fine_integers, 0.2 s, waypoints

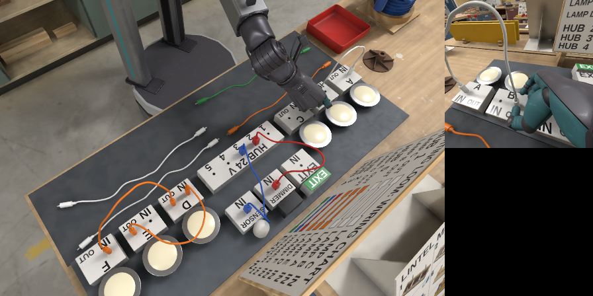R 733 -367 60, 15 62 -77, 91 -39 -14, 11, tips 18 26 104, 17 69 105, 7 34 79, -8 29 72, -18 31 64. Base. Camera 752 -1006 769, -22 44 -87, 88 47 1
73253,-36707,6023,-21881,-13696,-6607,1098,1786,2559,10409,1742,6895,10501,704,3419,7903,-794,2852,7159,-1803,3094,6359,0,0,0

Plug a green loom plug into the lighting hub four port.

71605,-37711,8619,-21868,-13692,-6599,1014,1743,2667,10388,1732,6949,10507,608,3512,8444,-816,3025,7614,-1791,3157,6896,-3,2,-1
